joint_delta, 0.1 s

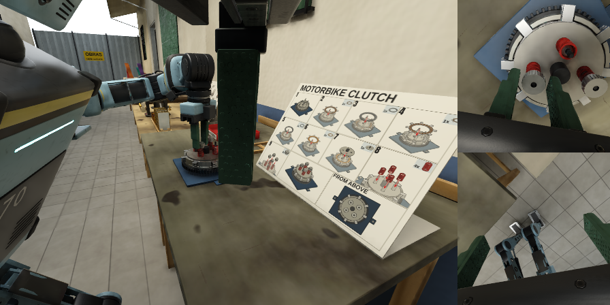R joints 159 65 -90 111 -61 115 -107, 398 -338 253, 0 0 -100, -35 -94 0, 110. L joints 124 49 -76 119 99 -103 -151, 440 216 99, 0 1 -100, 66 75 0, 32. Torso joints 336. Base. Camera 389 -398 307, 21 91 -36, 98 -22 1

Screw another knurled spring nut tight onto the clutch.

L500500500500500500520500
